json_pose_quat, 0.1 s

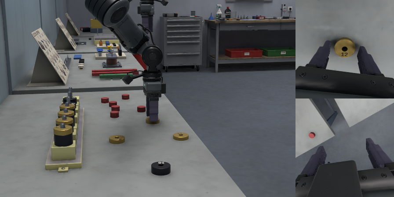R 349 -535 272, 0 0 -100, 0 -100 0, 94. L 206 100 25, 0 0 -100, 34 -94 0, 62. Base. Camera -71 1508 415, 20 -95 -22, -98 -20 -1
{"right": {"position": [0.349, -0.535, 0.272], "rotation": [0.000, -1.000, 0.000, 0.000], "gripper": 0.094}, "left": {"position": [0.206, 0.100, 0.025], "rotation": [0.001, -0.985, -0.170, -0.001], "gripper": 0.062}, "base": [0.000, 0.000, 0.000]}

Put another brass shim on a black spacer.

{"right": {"position": [0.348, -0.535, 0.272]}, "left": {"position": [0.204, 0.100, 0.015], "gripper": 0.022}}
